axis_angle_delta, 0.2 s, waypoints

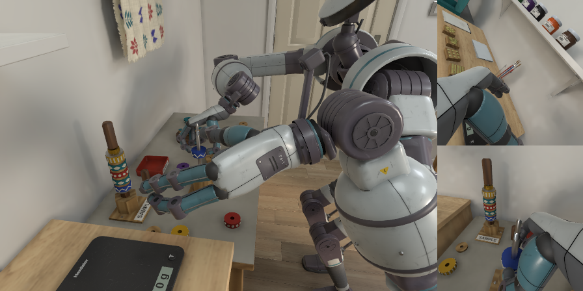R 625 180 149, 10 45 -89, 98 -20 1, 27, tips 24 26 133, 25 90 135, 9 55 79. L 592 561 378, 81 -51 -30, -47 -86 20, 119, tips 21 14 152, 30 -130 154, 6 -130 154. Camera 516 908 605, 5 -86 -50, -100 -5 -2

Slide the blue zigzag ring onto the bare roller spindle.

right position: 0.0 0.0 -4.0; rotation: 0.89 -0.45 -0.12 0.1; gripper: 1.1; thumb: 0.0 0.8 -0.2; index: 0.1 -0.9 -0.3; middle: 0.0 0.0 0.0
left position: 0.0 0.0 0.0; rotation: 0.01 -0.96 0.27 0.1; index: 0.0 0.0 0.0; middle: 0.0 0.0 0.0
